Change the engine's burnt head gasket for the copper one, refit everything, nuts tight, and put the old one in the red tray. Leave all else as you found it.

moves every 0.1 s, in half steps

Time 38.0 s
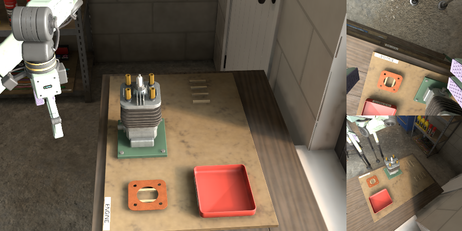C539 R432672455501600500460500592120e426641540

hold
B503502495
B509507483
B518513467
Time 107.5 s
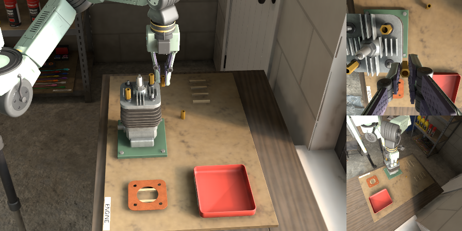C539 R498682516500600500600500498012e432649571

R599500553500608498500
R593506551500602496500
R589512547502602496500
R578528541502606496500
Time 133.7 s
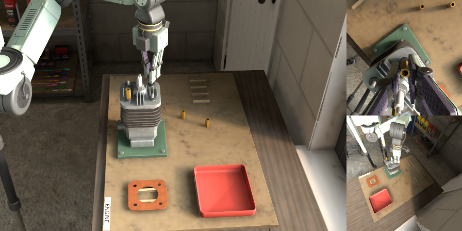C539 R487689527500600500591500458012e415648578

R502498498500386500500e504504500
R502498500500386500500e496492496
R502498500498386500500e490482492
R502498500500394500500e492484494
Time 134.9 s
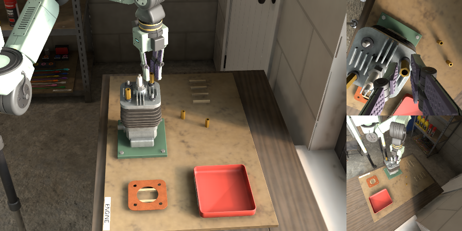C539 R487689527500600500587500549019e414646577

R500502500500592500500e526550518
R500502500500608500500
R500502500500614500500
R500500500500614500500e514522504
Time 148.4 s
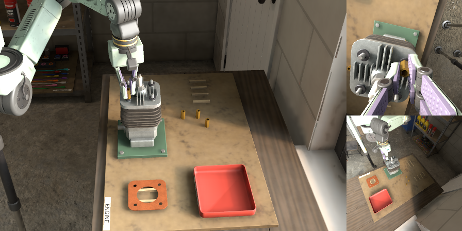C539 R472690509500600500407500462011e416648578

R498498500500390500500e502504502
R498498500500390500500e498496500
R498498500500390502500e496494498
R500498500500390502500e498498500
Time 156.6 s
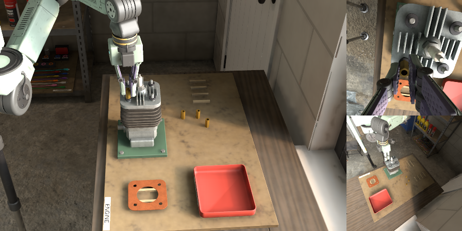C539 R472689509500600500596500528012e414646577

R500502500500476500500e498496498
hold
R500502500500500500500
R500502498500502500510
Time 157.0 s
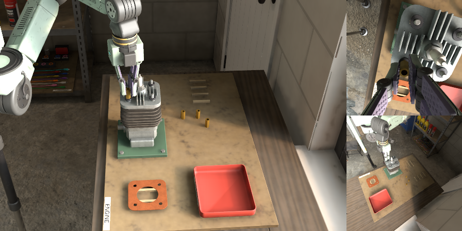C539 R472689509500600500595500532012e414645577

R500502498500504500507
R500502500500516500500
R500500500500554500500
R500498500500594500500e542556514
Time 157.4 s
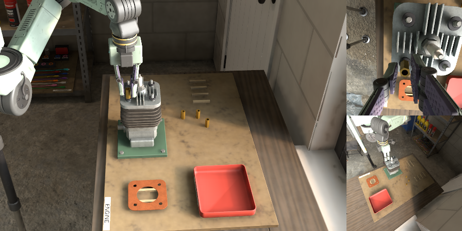C539 R472689509500600500599500514019e416648578

R500500500500612500500
R502502500500612498500e532542506
R500500500500612498500e508508500
R498500500500614500500e496494500
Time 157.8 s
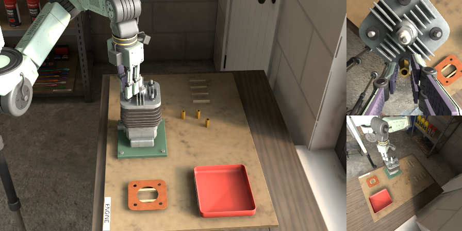C539 R472689509500600500568500426019e423657580

R500500500500612500500e496494500
R502500500500612498500e504504500
R500500500500614498500e504506500
R500500500500614500500e498498500
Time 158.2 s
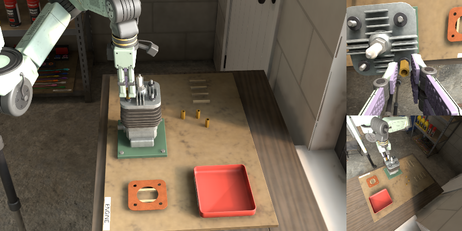C539 R472689509500600500499500400019e423657580

R500500500500614500500e494492500
R500500500500614500500e502504502
R500500500500612500500e504508502
R500500500500612500500e502502500
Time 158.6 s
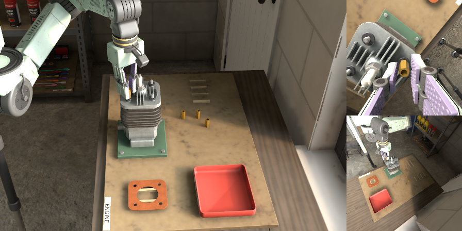C539 R472689509500600500417500444019e423657579

R500500500500614498500e496496500
R500500500498616498500e492492500
R500500500500614500500e500500500
R500500500500614500500e504504500
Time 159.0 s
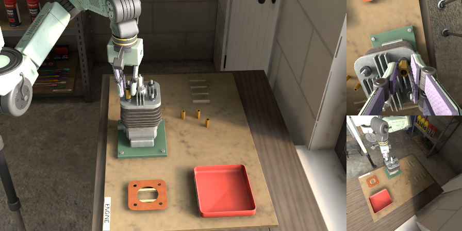C539 R472689509500600500404500528019e423657580

R500500500500614500500e502502500
R500500500500614500500e500500500
R500500500500614500500e500500500
R500500500500612500500e498496500
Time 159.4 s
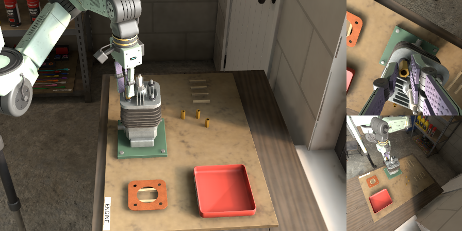C539 R472689509500600500459500591019e423657579

R500500500500616498500e496496500
R500500500500606498500e502506502
R500500500500564500500
hold
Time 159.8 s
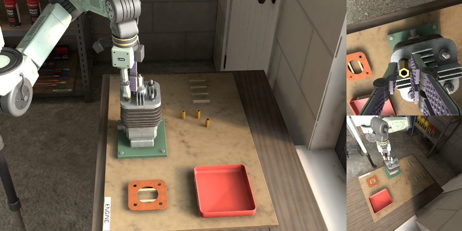C539 R472689509500600500519500598019e423658580

hold
R500500500500500500500
R500500500
R500500500500500500481
R500500500500496500500e494492500
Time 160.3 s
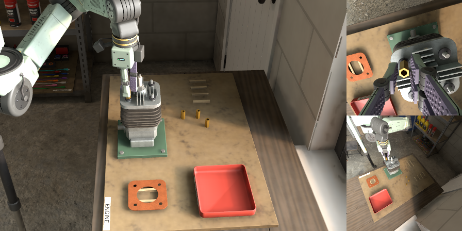C539 R472689509500600500520500598019e424658580

R500500500500484500500e488486500
R500498500500446500500
R500498500500408500500e460446490
R498498500500388500500e460446488
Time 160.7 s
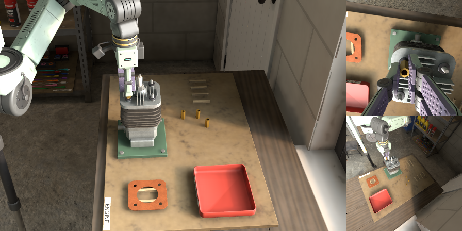C539 R472689509500600500471500596012e418651579

R498498502500388502500e480472494
R498498502500384502500e494490498
R498498500500384502500e500500500
R498498500500386502500e502502500
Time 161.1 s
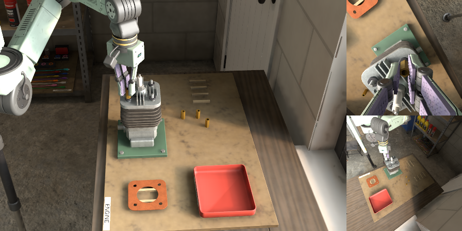C539 R472689509500600500413500549011e416648578

R498498500500386502500e504504500
R498498500500386502500e504506502
R498498500500388502500e504506502
R498498500500386502500e502502500
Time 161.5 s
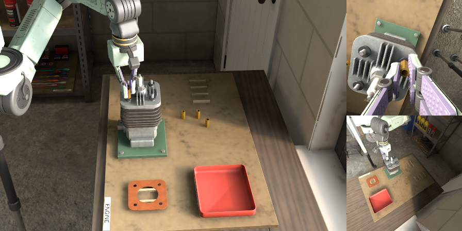C539 R472689509501600500407501464011e416649578

R498498500500388502500e496492498
R498498500500386502500e494492498
R498498500500386502500e500500500
R498498500498388502500e504504500
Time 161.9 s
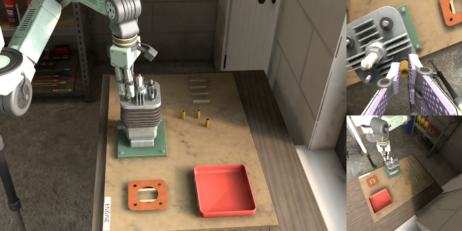C539 R472689509500600500467500406011e416648578

R498498500498388502500e502504502
R500498500500384502500e502502500
R500498500500386502500e502500500
R500498500500386500500e500500500
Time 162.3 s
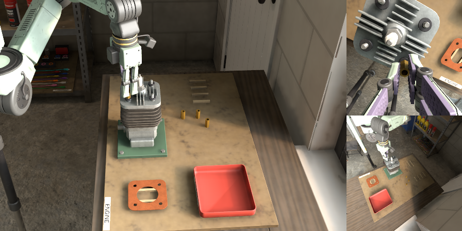C539 R472689509500600500559500419011e416648578

R500498500500388500500e500500500
R500498500500386502500e502502500
R500498500500384502500e500496498
R500498500500386500500e488480492
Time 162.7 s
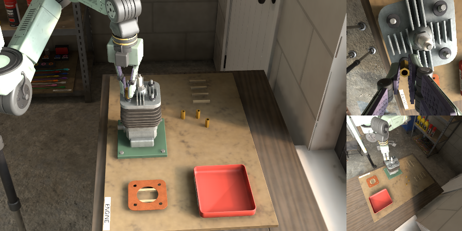C539 R472689509500600500600500493011e416648578

R500498500500394500500e490486494
R500498500500436502500e502500498
R500498500500478502500
R500498500500496500500
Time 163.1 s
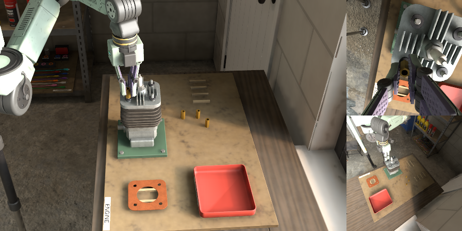C539 R472689509500600500595500532011e415646577

hold
R500498500500502500510
R500498500500504500508
R500500500500514500500
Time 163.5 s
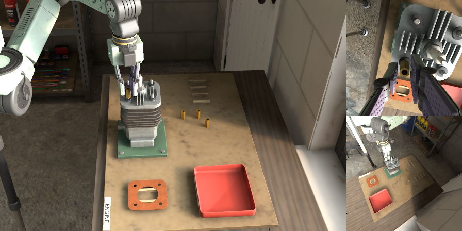C539 R472689509500600500595500530019e415646577

R500500500500554500500
R500500500500594500500e544558513
R500502500500612500500e540556512
R500502500500612498500e524532504
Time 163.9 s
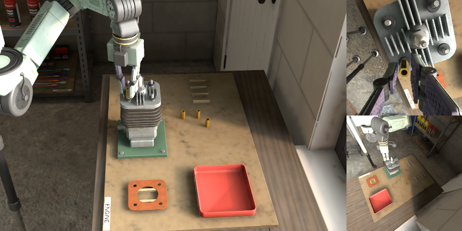C539 R472689509500600500592500461019e422656579

R498500500500612498500e508512502
R500500500500612500500e500498500
R500500500500614500500e496492498
R500500500500616498500e502502500
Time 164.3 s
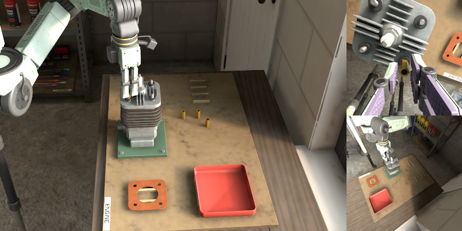C539 R472689509500600500531500405019e422657579

R500500500500614498500e504506502
R500500500500614500500e500500500
R500500500500614500500e496496500
R500500500500614498500e494494500
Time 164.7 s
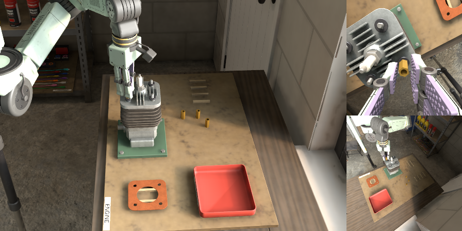C539 R472689509500600500447500415019e423657579

R500500500500612498500e500500500
R500500500500614500500e502502500
R502500500500616500500e502502500
R500500500500614500500e498500502
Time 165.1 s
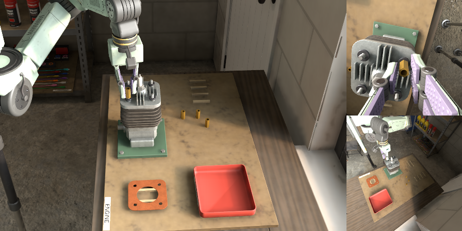C539 R472689509500600500401500485019e423657579

R500500500500614500500e496496500
R500500500500614500500e498500502
R500500500498612500500e500502502
R500500500500612500500e500500502
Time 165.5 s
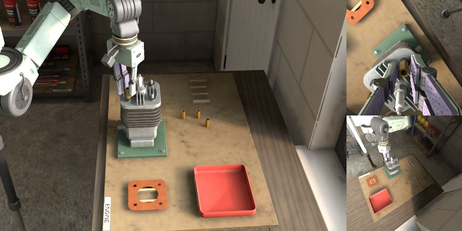C539 R472689509500600500424500565019e423657579

R500500500500614498500e502504500
R500500500500614498500e502504500
R500500500500612500500e498498500
R500500500500606500500e498496500
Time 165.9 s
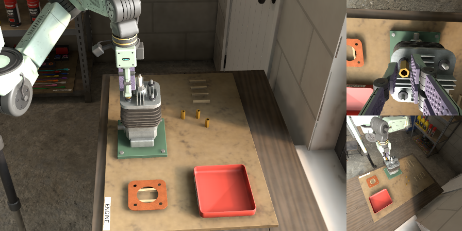C539 R472689509500600500490500599019e423657579

R500500500500566500500e498498500
R500500500500524500500
hold
hold
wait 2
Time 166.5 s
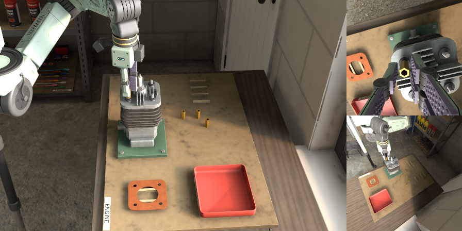C539 R472689509500600500520500598019e423657579

hold
R500502500
hold
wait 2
R500500500500496500481
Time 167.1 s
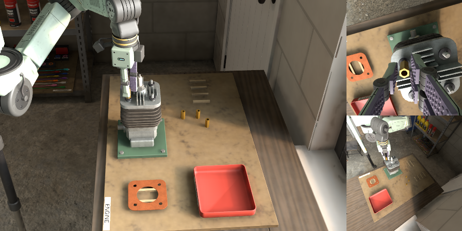C539 R472689509500600500520500598019e423657579

R500500500500484500500
R500500500500446500500
R500498500500408500500e458444490
R500498502500390500500e464452490
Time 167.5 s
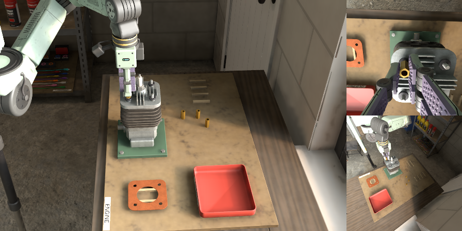C539 R472689509500600500480500598013e418651578

R500498502500386500500e486482496
R500498502500384502500e498498500
R500498500500384502500e500500500
R498498500500388500500e500500500
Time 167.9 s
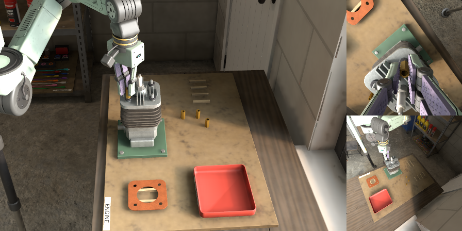C539 R472689509500600500413500549012e416648578

R498498502500386500500e500500500
R498498502500388502500e502502500
R498498502500386502500e498498498
R498498500500384502500e498496498
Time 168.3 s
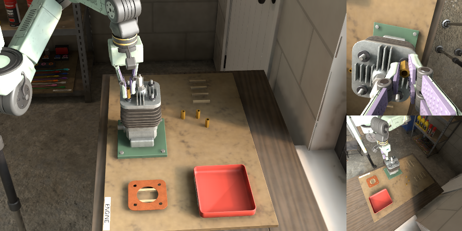C539 R472689509501600500406500465012e416648578

R498498500500386502500e500496498
R498498500500388502500e500498500
R498498500500388502500e500500500
R498498500500388502500e502502500
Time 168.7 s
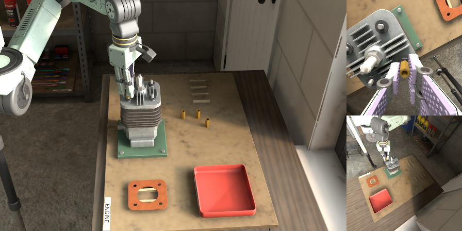C539 R472689509501600500466500406012e416648578

R498498500500386502500e504504502
R498498500500386502500e506506502
R498498500500388502500e504504502
R498498500500386502500e500500500
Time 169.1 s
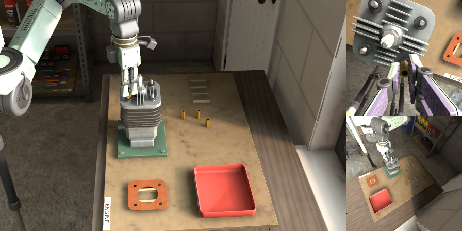C539 R472689509500600500550500413012e416649578

R498498500500388502500e494492498
R500498500500386500500e494492498
R500498500500386500500e500500500
R500498500500386502500e490484494
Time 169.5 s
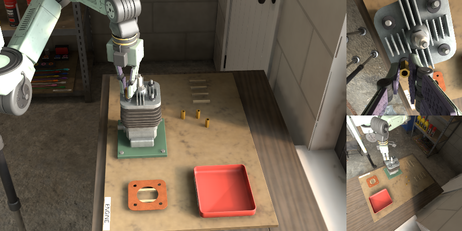C539 R472689509500600500598500482012e416648578

R500498500500396502500e488482494
R500498500500436500500e496494498
R500498500500478500500
hold
